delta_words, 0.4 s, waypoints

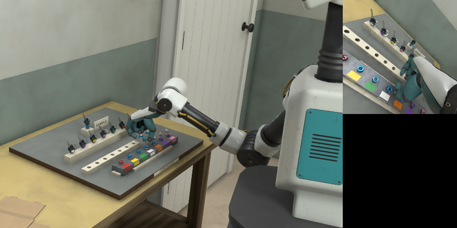R -43 709 1491, 1 100 -1, -89 1 46, 11, tips 17 28 107, 17 66 108, 6 43 74, -10 40 66, -21 39 59. Base. Camera 773, 3 38 93, 100 -9 0

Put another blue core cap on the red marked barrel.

R right 39 away 162 cw 9 close 1t500500500i500499500m500500500r500500500l500500500 B500500500
